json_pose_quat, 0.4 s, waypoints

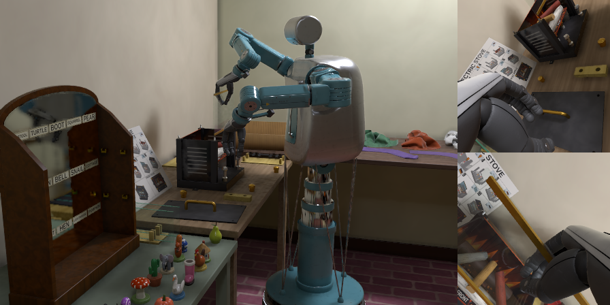R 413 -87 363, 1 -17 -99, 95 -31 7, 0, tips 15 39 124, 23 54 125, 6 52 125. L 422 441 253, 0 0 -100, -50 87 0, 34, tips 15 -22 124, 24 -71 125, 6 -71 125. Base. Camera 601 2173 644, -9 -97 -22, -100 9 0
{"right": {"position": [0.413, -0.087, 0.363], "rotation": [0.073, 0.808, 0.582, -0.044], "gripper": 0.000, "thumb": [0.015, 0.039, 0.124], "index": [0.023, 0.054, 0.125], "middle": [0.006, 0.052, 0.125]}, "left": {"position": [0.422, 0.441, 0.253], "rotation": [0.000, -0.257, 0.966, -0.001], "gripper": 0.034, "thumb": [0.015, -0.022, 0.124], "index": [0.024, -0.071, 0.125], "middle": [0.006, -0.071, 0.125]}, "base": [0.000, 0.000, 0.000]}

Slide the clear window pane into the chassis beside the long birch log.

{"right": {"position": [0.412, -0.086, 0.360], "rotation": [0.079, 0.791, 0.605, -0.046], "thumb": [0.014, 0.056, 0.117], "index": [0.022, 0.047, 0.122], "middle": [0.005, 0.042, 0.119]}, "left": {"position": [0.421, 0.441, 0.253], "middle": [0.007, -0.071, 0.125]}}
